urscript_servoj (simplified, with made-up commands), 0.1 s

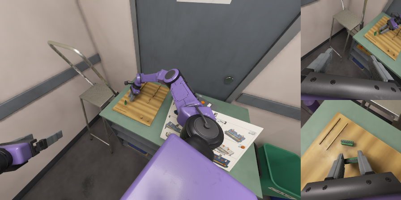R joints 90 48 52 53 136 61 -101, 625 -388 55, 24 46 -86, 88 -47 -1, 36. L joints 144 54 44 129 75 36 30, 503 100 327, 57 -48 -67, -65 -76 0, 94. Torso joints 834. Base. Head -49 49. Camera 102 -59 707, 43 -49 -75, -75 -66 0
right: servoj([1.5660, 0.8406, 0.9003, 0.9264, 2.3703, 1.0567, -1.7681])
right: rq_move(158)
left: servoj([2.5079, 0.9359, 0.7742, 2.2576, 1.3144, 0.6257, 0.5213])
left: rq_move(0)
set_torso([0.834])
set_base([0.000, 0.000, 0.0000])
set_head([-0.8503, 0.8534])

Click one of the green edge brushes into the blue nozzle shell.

right: servoj([1.6260, 0.9291, 0.8810, 0.9969, 2.3612, 1.0957, -1.7115])
right: rq_move(255)
left: servoj([2.5080, 0.9344, 0.7749, 2.2578, 1.3135, 0.6263, 0.5233])
set_base([0.000, 0.000, -0.0001])
